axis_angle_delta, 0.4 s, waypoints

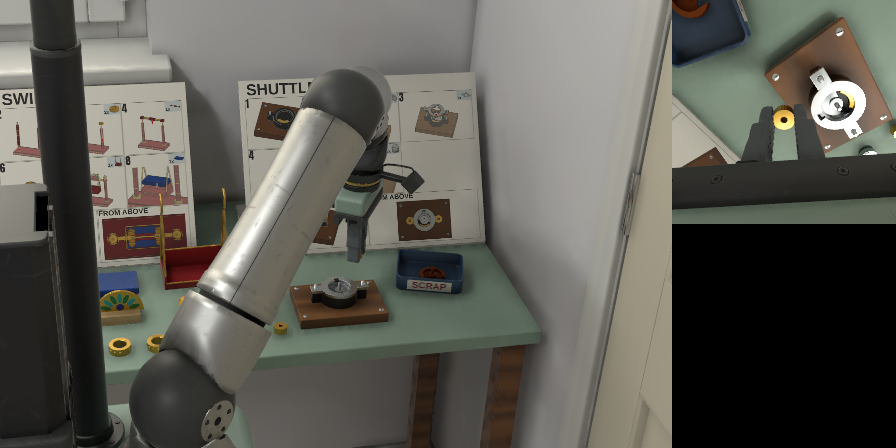R 364 498 78, 0 0 -100, -51 -86 0, 18. Camera -40 -990 995, 21 85 -49, 98 -22 4

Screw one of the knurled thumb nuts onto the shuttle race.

position: 0.2 -3.7 0.2; rotation: 0.00 0.01 1.00 49.9; gripper: 0.0
